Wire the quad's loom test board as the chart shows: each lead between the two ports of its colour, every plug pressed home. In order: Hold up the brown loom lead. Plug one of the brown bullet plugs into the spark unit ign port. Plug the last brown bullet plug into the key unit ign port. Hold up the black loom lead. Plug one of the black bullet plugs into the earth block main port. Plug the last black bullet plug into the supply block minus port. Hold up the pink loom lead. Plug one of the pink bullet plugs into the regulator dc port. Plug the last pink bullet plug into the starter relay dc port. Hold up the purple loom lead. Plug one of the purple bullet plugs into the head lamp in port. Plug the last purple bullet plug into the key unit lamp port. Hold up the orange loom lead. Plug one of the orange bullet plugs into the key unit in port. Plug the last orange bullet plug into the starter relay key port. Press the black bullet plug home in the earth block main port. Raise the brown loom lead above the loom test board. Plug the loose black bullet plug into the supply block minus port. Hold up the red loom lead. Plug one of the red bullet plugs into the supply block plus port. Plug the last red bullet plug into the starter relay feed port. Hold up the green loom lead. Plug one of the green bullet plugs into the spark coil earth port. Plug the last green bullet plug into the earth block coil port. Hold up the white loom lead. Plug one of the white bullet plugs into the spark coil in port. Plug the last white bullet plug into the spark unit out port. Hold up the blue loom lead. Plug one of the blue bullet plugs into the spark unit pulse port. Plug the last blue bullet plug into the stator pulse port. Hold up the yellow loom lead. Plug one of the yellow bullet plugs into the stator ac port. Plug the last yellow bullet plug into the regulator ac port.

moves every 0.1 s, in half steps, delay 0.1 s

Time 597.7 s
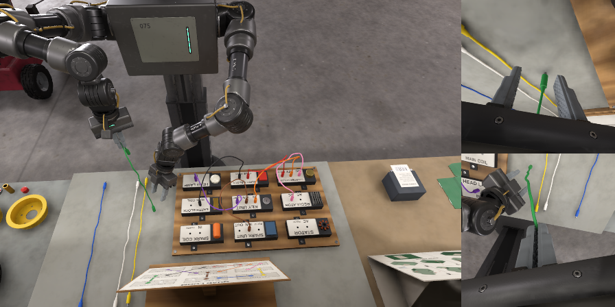C552 R412674394500600500412500452003e356585409 L426749385470589465575500434044e502654409

L483526451496500504500e481518508
L480518462e477516508
L479514474498500500460e473510507
L487506485498500500460
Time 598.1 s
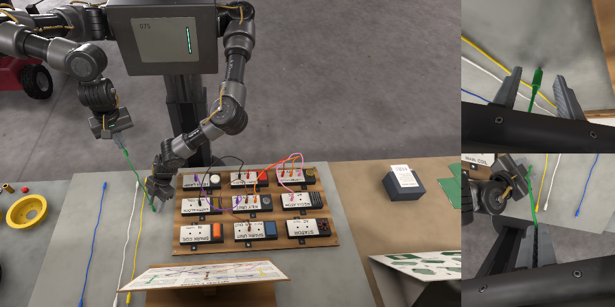C552 R412674394500600500412500452003e356585409 L422753377468588464575500434044e496657410

L495502494498500500460
L500498498500500500469
hold
hold
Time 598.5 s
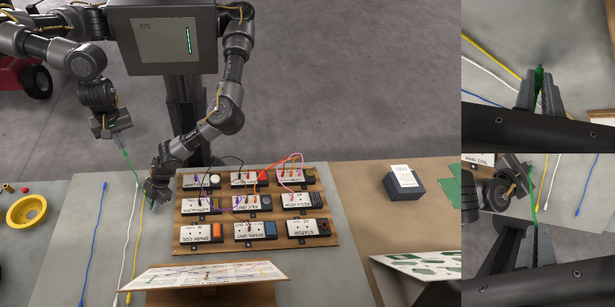C552 R412674394500600500412500452003e356585409 L422754376468588464575500434010e495657411

hold
hold
L502496500
L508482497
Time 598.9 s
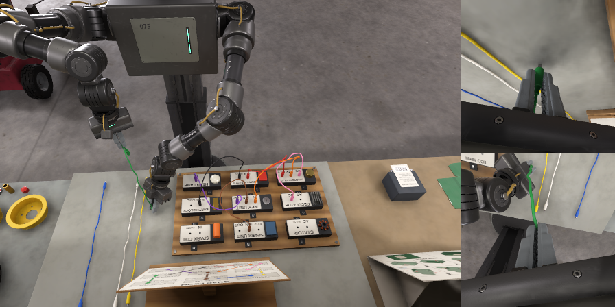C552 R412674394500600500412500452003e356585409 L422754376468588464575500434010e496657411

L513462493
L521432484500502500500
L532412477500504500500e542428476
L551408465502516500500
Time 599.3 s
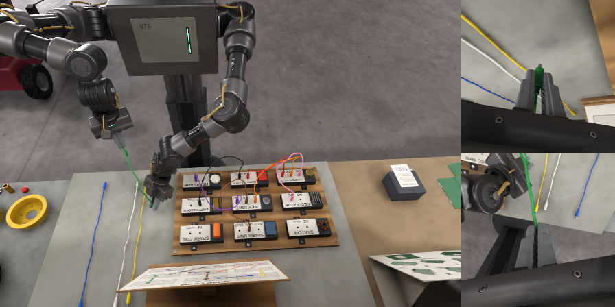C552 R412674394500600500412500452003e356585409 L426741373468587464574500433010e502648407

R502500500500502500500 L570416453502528498500
R507502491502514498500 L585442442502544500500
R514506479503530494500 L596468434502556500500
R522512462505552489500 L602488430500562504500
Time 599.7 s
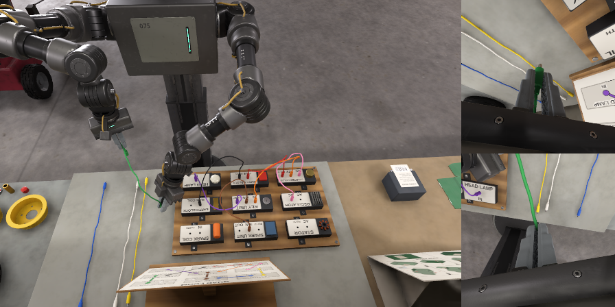C552 R413675392502600501408502462003e356587408 L442729362460588475552500415010e518636405

R529516449509570487500 L598500432499562506500e534490503
R532518441513580485500 L581522444497552506500
R536520438515586485500 L558542460497538506500
R536520438517588486500 L530550481498520504500
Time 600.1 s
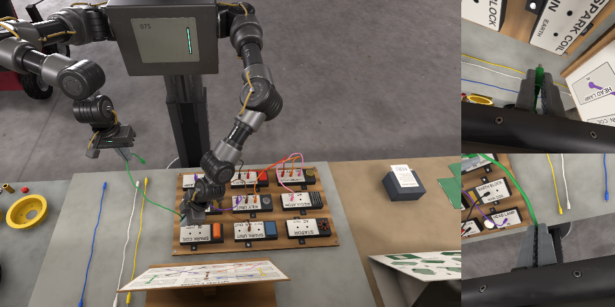C552 R420678381514599505402513516003e357595404 L459732351450586491518500402010e521638406

R536518438521588488500e522544482 L511542493
R536518438523586488500e527542483 L504524500
R538518438525584490500
R537516442527580491500
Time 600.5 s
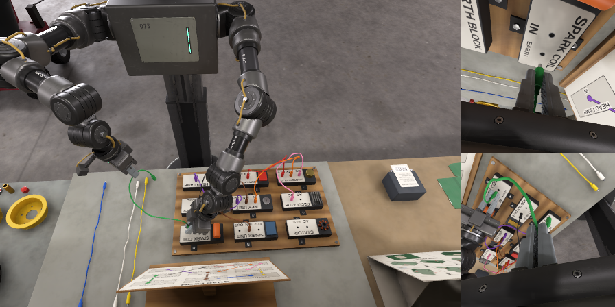C552 R428682368526596510431512572003e363605401 L461738350449586492515500401010e518643406

R531514449525572492500
R524512459520554494500
R515508472514536497500
R509502487508518497500
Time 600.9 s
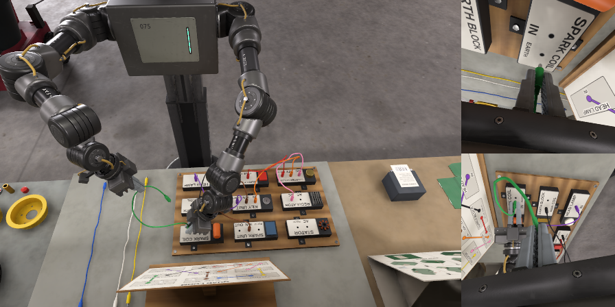C552 R433685359535593512466501594003e370611399 L461738350449586492515500401010e518643406

hold
hold
hold
hold
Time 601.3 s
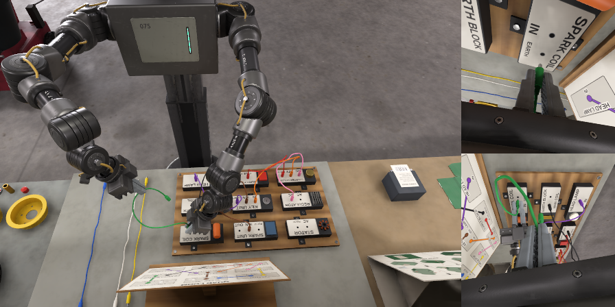C552 R433685358536593512468500595003e370612399 L461738350449586492515500401010e518643406

hold
hold
hold
hold
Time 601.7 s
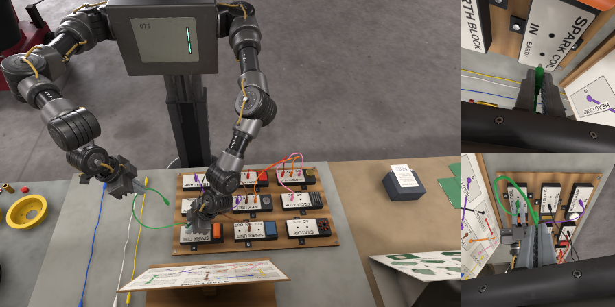C552 R433685358536593512468500595003e370612399 L461738350449586492515500401010e518643406

hold
L500514500500502496500
L502526498501502494500
L500532500
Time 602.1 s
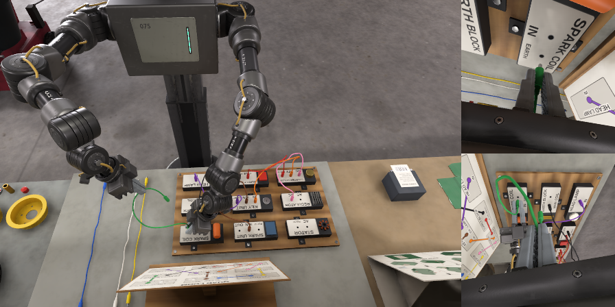C552 R433685358536593512468500595003e370612399 L461741350450587493514500401010e516645406

L502528500
L500526502
L500526500
L500524500500498498500
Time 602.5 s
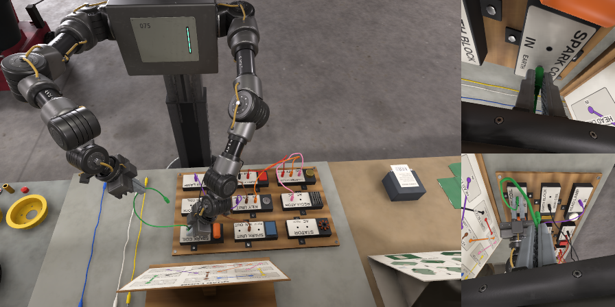C552 R433684359536593512468500595003e370612399 L461744350450587493514500401010e513649407

L500522500
hold
hold
hold
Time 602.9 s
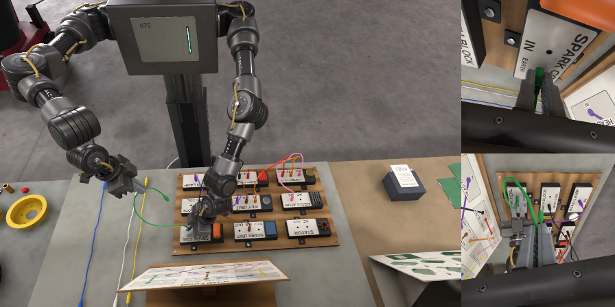C552 R433684359536593512468500595003e370612399 L461745350451587493514500401010e513649407

L500514500
R500502496 L500504500
L500496500
L500494500
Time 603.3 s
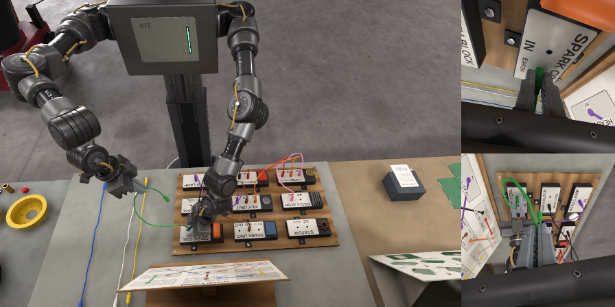C552 R433685358536593512468500595003e370612399 L461745350452587493515500401010e513649407

hold
hold
hold
hold
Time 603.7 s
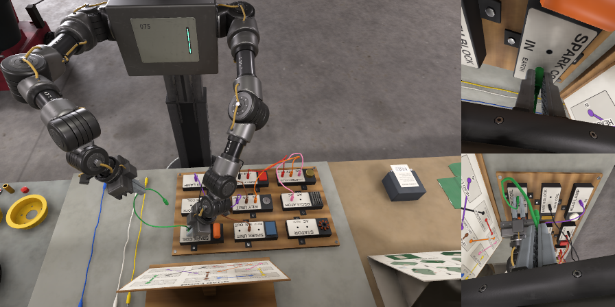C552 R433685358536593512468500595003e370612399 L461745350452587493515500401010e513648407

hold
hold
hold
hold
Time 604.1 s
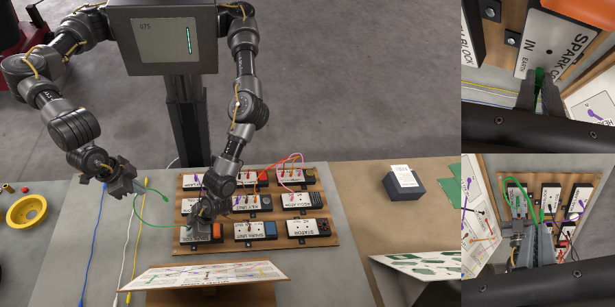C552 R433685358536593512468500595003e370612399 L461745350452587493515500401010e513648407

hold
hold
hold
hold
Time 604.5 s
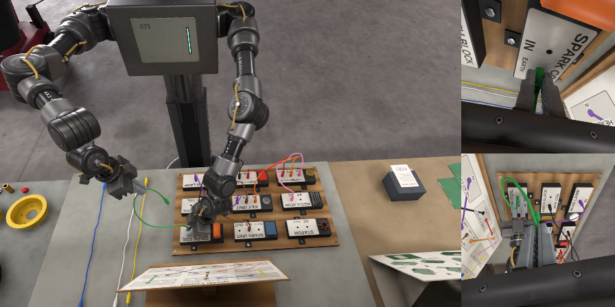C552 R433685358536593512468500595003e370612399 L461745350452587493515500401010e513648407

hold
hold
hold
hold
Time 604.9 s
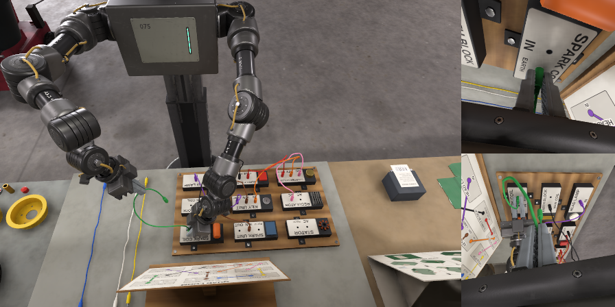C552 R433685358536593512468500595003e370612399 L461745350452587493515500401010e513648407

hold
hold
hold
hold
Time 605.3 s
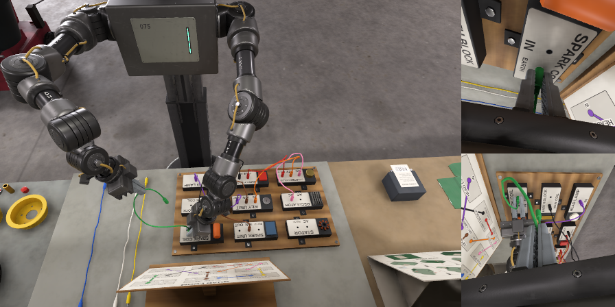C552 R433685358536593512468500595003e370612399 L461745350452587493515500401010e513648407

hold
hold
hold
hold
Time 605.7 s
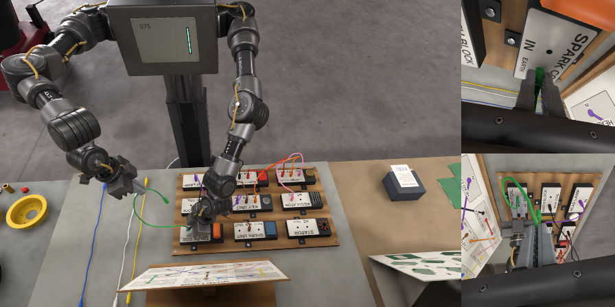C552 R433685358536593512468500595003e370612399 L461745350452587493515500401010e513648407

hold
hold
hold
hold
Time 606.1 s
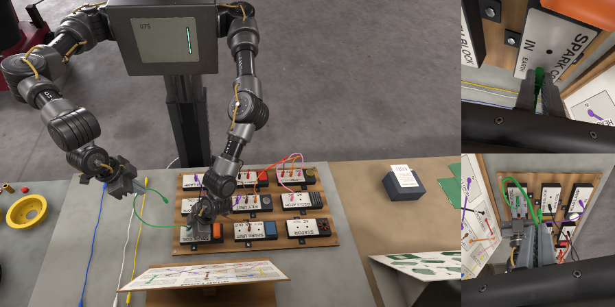C552 R433685358536593512468500595003e370612399 L461745350452587493515500401010e513648407

hold
hold
hold
hold
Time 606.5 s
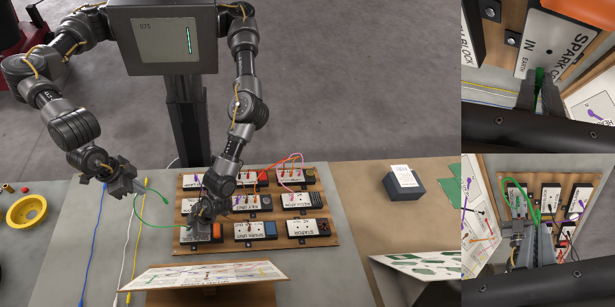C552 R433685358536593512468500595003e370612399 L461745350452587493515500401010e513648407

L500498500498500502514
L500500500
hold
L502500504
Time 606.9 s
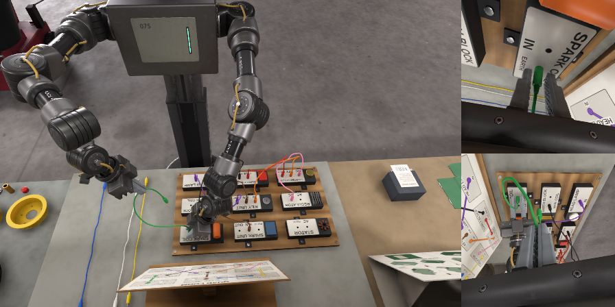C552 R433685358536593512468500595003e370612399 L461745349451587492515500401024e514649407

L513482505
L521458506
L520430518
L509410533502500500540
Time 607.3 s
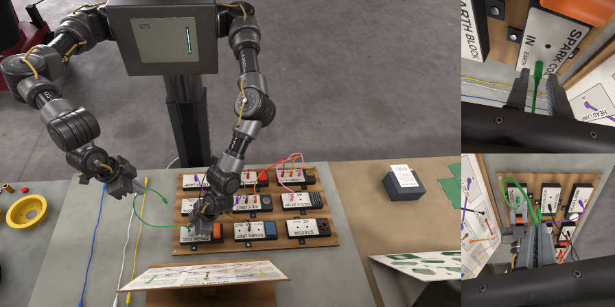C552 R433685358536593512468500595003e370612399 L464737351451587492515500401024e522641406

L491390549502502500540
L472382561502502498540
L463384556503500486537
L464398542505500473500
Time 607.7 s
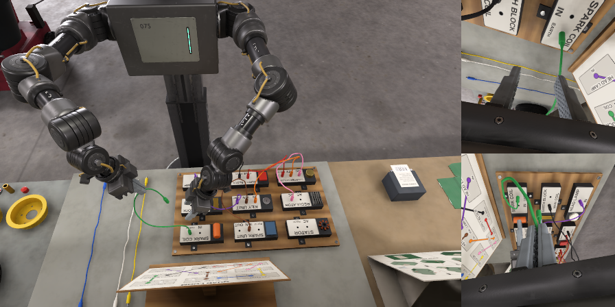C552 R433685358535593512468500595003e370612399 L461714361454589493515500401061e531622407

L472426521505502471500
L483458508504500476500
L494484501503500486500
L500496500
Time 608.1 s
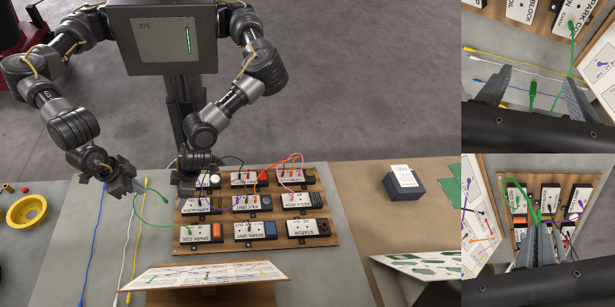C552 R433685358536593512468500595003e370612399 L456704364469595495515499401070e521611405

hold
hold
hold
hold
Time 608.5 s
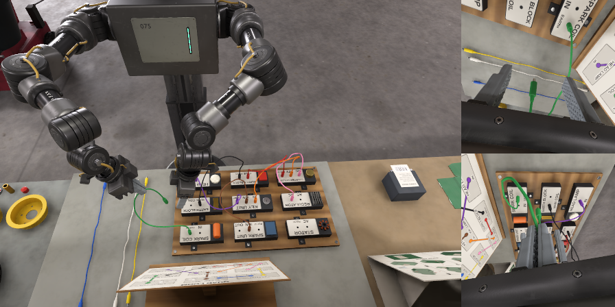C552 R433685358535593512468500595003e370612399 L457704364469595495515500401070e521611405

hold
L496500500
hold
hold
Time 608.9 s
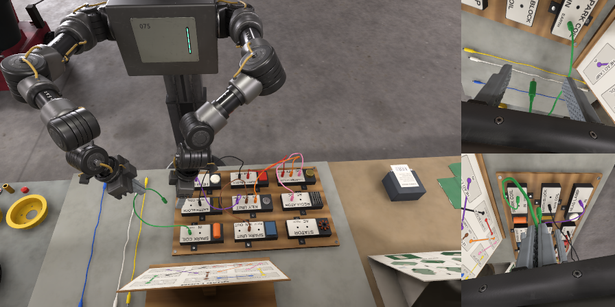C552 R433685358536593512468500595003e370612399 L456704364469595495515500401070e521611405

hold
hold
hold
hold
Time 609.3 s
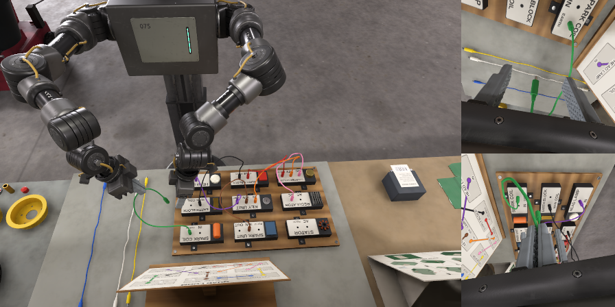C552 R433685358536593512468500595003e370612399 L456704364469595495515500401070e521611405

hold
hold
hold
hold
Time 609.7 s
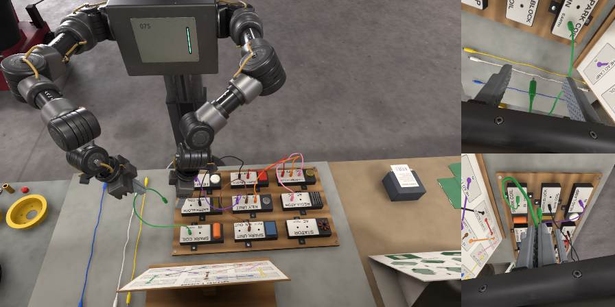C552 R433685358536593512468500595003e370612399 L456704364469595495515500401070e521611405

hold
hold
hold
hold
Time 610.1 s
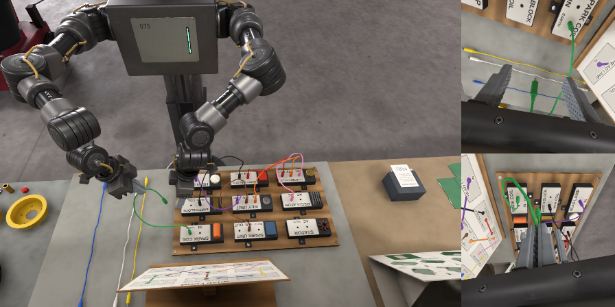C552 R433685358536593512468500595003e370612399 L456704364469595495515500401070e521611405

L484506498502500498474
L465512495
L453516494
L455516492500500498500
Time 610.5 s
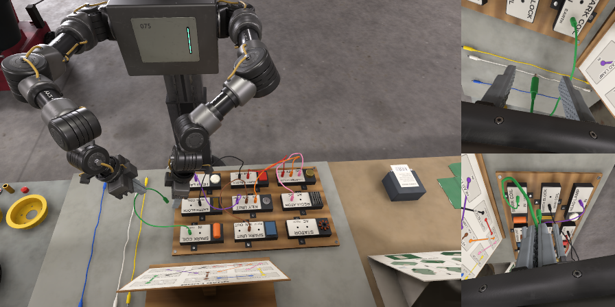C552 R433685358536593512468500595003e370612399 L451706363470595496514501401045e514613404

L461514494
L469510495
L482506500
L492502501
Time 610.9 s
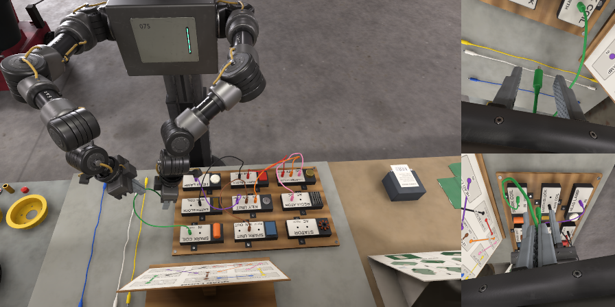C552 R433685358536593512468500595003e370612399 L444708362471596496514500401044e507615404

hold
L500500500500500500460
L502500500500500500460
L500500500500500500460
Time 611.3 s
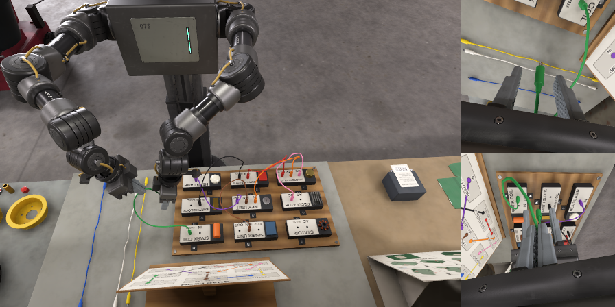C552 R433685358536593512468500595003e370612399 L444708362471596496514500401031e507616404

L500498500500500500469
hold
hold
hold
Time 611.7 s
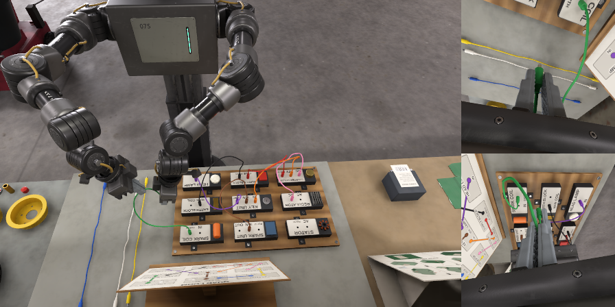C552 R433685358536593512468500595003e370612399 L444708362471596496514500401010e507615404

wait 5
L504500500
hold
hold
L500500502
hold
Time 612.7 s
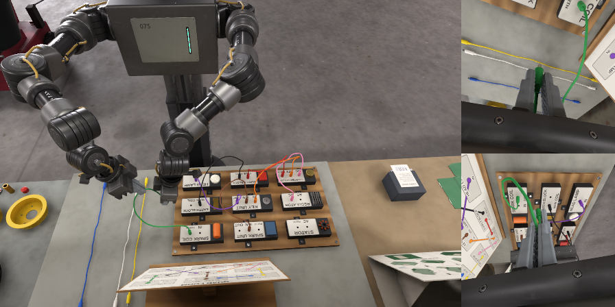C552 R433685358536593512468500595003e370612399 L444708362471596496514500401010e507615404

hold
R500500500500500500527
hold
hold
hold
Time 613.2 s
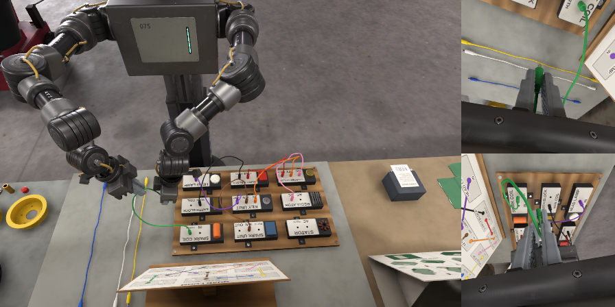C552 R433685358536593512468500595025e370612399 L444708362471596496514500401010e507615404

hold
hold
hold
hold
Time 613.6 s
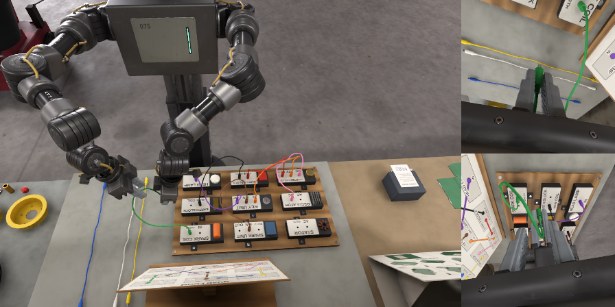C552 R433685358536593512468500595030e370612399 L444708362471596496514500401010e507616404

R492490499 L506498501500506500500
R476472496 L517498504500516504500e512490501
R454480502494490503514 L533498507503532508500
R437516516484470506500 L549500511503550512500
R433568531479450510500 L558518517502558516500
